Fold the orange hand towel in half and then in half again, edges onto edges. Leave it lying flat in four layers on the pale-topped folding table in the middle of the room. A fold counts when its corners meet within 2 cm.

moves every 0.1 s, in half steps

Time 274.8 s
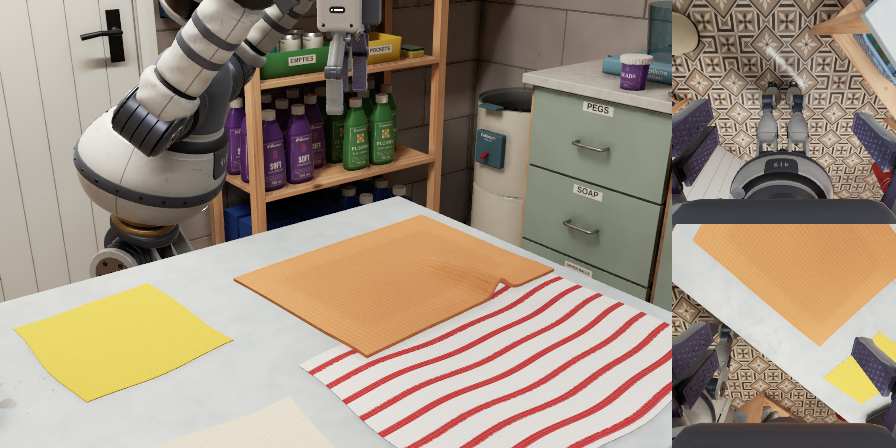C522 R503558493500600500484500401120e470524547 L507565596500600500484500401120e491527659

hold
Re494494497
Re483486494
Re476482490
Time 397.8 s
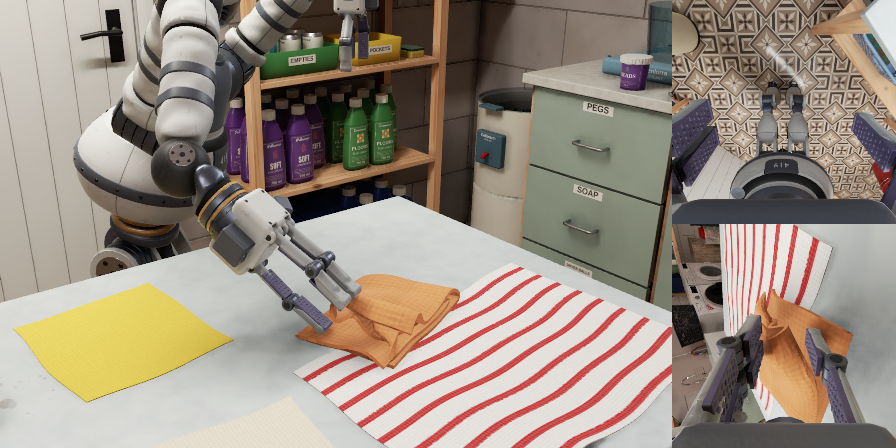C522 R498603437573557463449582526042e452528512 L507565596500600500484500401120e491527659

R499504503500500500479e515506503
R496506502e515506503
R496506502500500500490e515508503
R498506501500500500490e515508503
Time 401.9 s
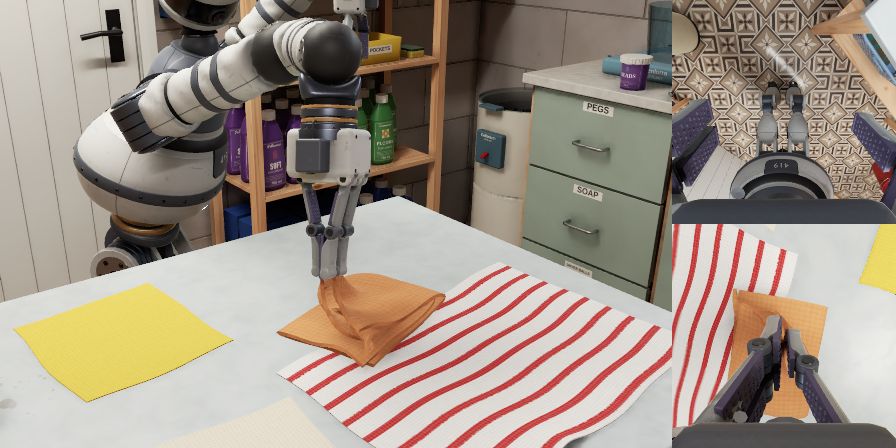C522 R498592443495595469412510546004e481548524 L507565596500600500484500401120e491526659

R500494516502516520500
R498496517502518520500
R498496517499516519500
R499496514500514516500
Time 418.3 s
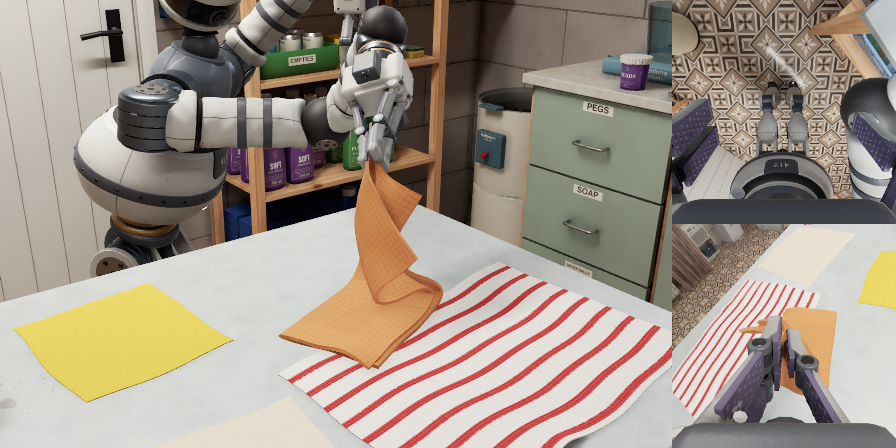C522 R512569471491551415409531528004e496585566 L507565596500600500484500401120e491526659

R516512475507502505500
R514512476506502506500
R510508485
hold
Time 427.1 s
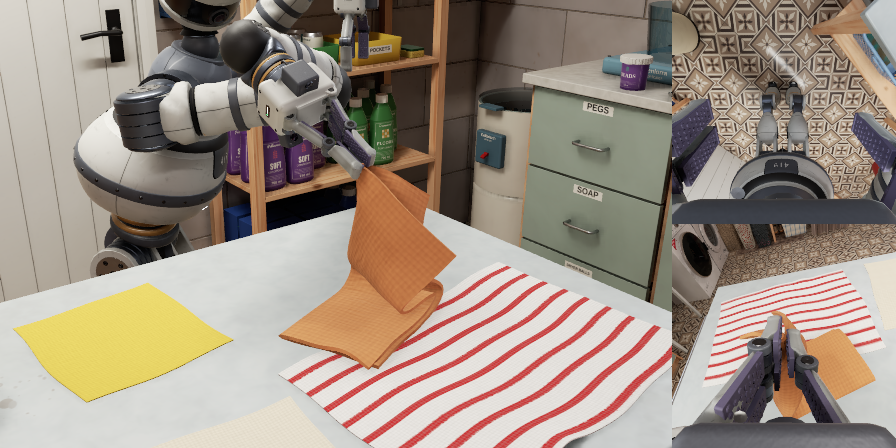C522 R507568460560547435421522443003e496567555 L507565596500600500484500401120e491526659

hold
hold
hold
hold
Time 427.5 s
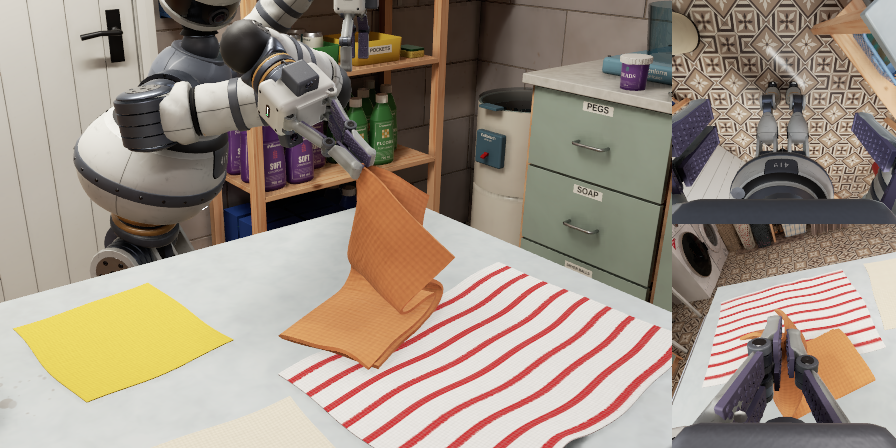C522 R507568460560547435421522443003e496567555 L507565596500600500484500401120e491526659

hold
hold
hold
hold
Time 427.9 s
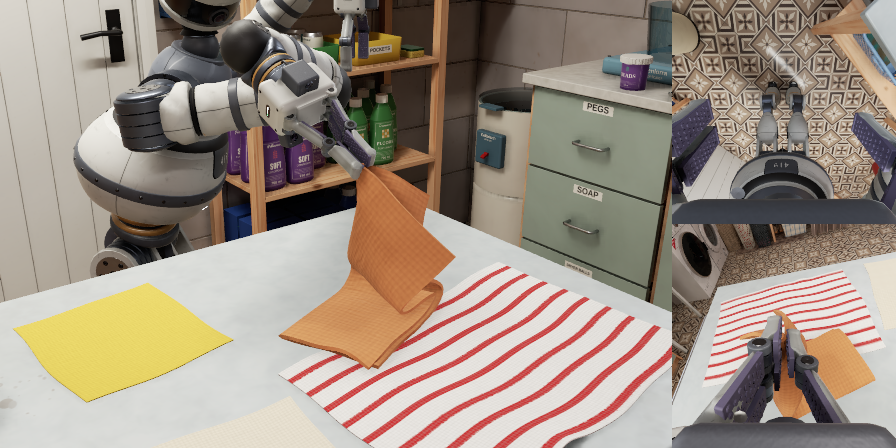C522 R507568460560547435421522443003e496567555 L507565596500600500484500401120e491526659

hold
hold
R500502500500498500500
R509504500499494503500
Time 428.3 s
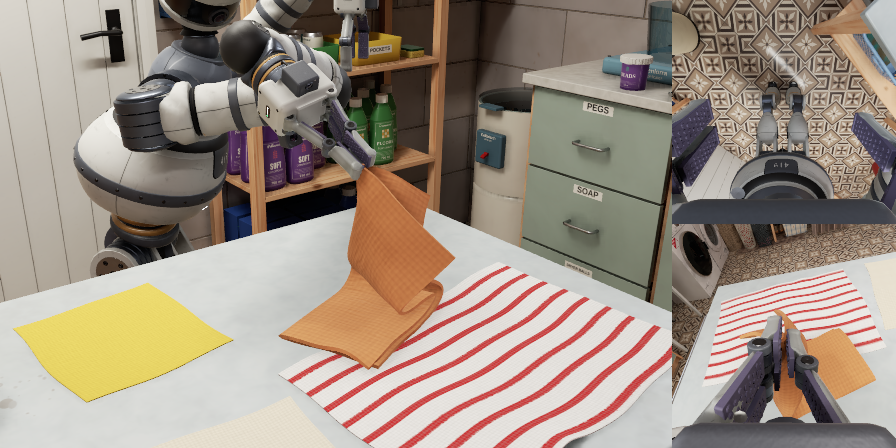C522 R507569460561547436422522442003e496567555 L507565596500600500484500401120e491526659

R519506497497490504500
R522506495497490504500
R522506495497490504500
R522506495498488505500
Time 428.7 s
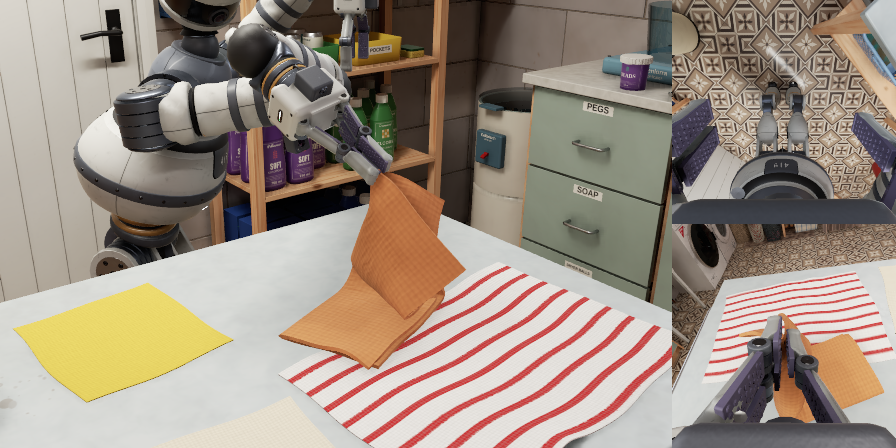C522 R511570459563548439425519437003e496568553 L507565596500600500484500401120e491526659

R520506496499488503500
R512504498
R504500500498498501500e501508497
R501500502
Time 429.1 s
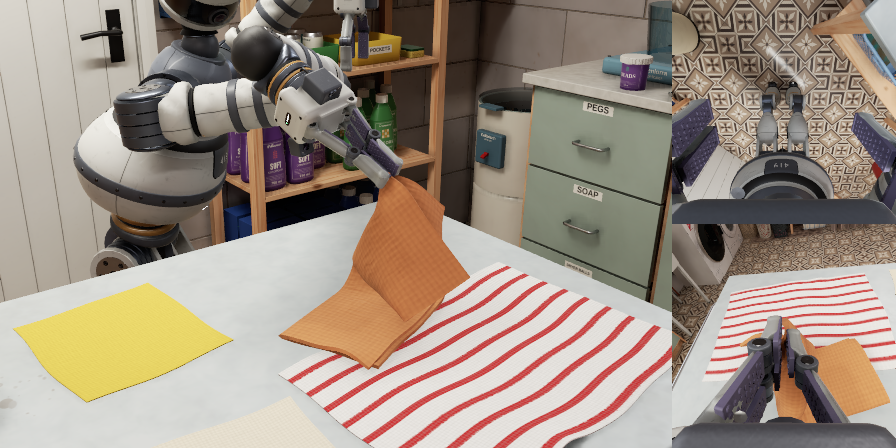C522 R514571459565549442428517433003e495568551 L507565596500600500484500401120e491526659

hold
hold
hold
hold
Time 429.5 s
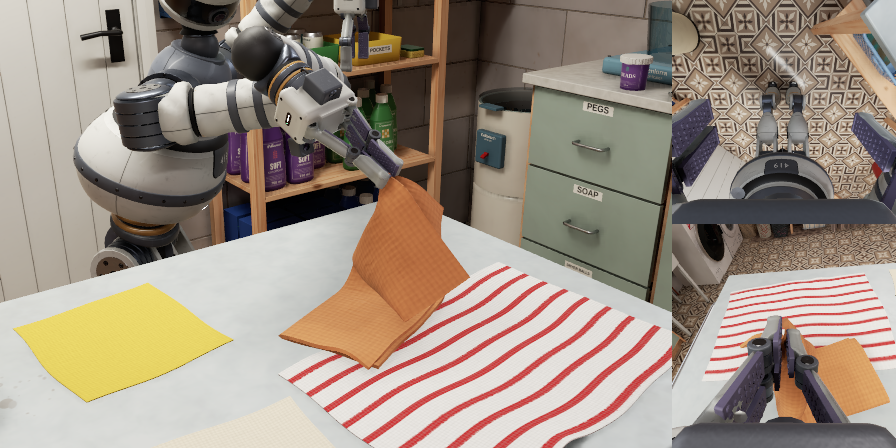C522 R514571459565549442428517433003e495568551 L507565596500600500484500401120e491526659

hold
hold
hold
hold
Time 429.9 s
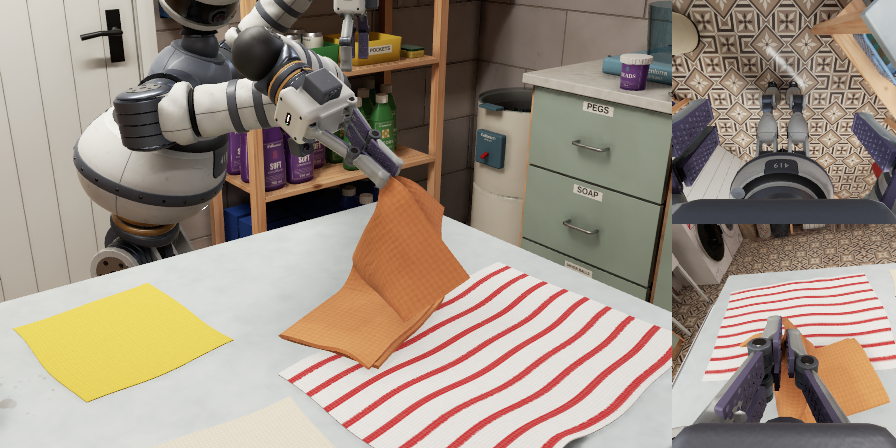C522 R514571459565549442428517433003e495568551 L507565596500600500484500401120e491526659

hold
hold
hold
hold
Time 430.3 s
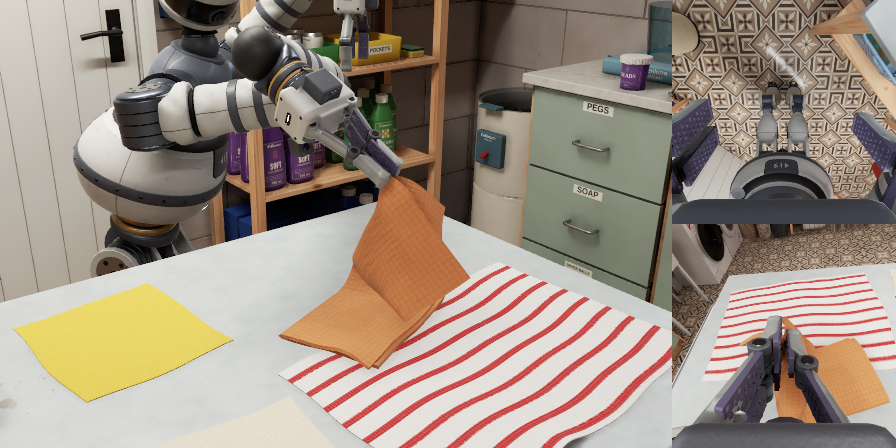C522 R514571459565549442428517433003e495568551 L507565596500600500484500401120e491526659

hold
hold
hold
R496508489505506497500
R490518478510514492500
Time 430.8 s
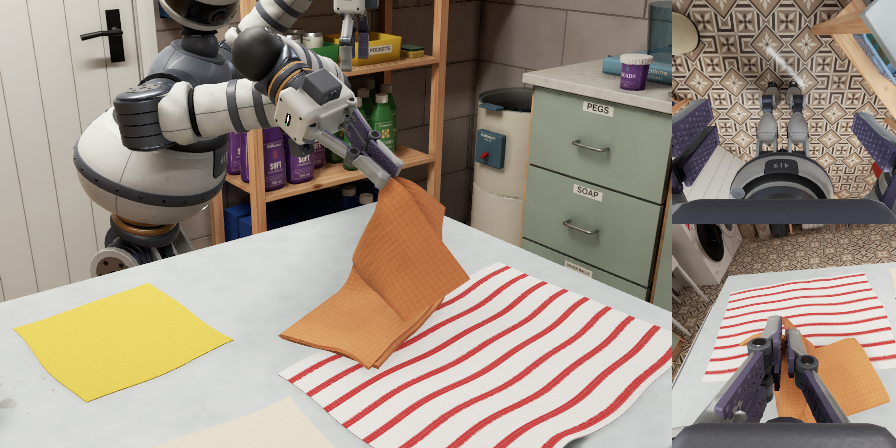C522 R514571458565549442427519434003e495568551 L507565596500600500484500401120e491526659

R487522473511518492500
R487522473512518493500
R488524475512518493500
R487526477510518492500
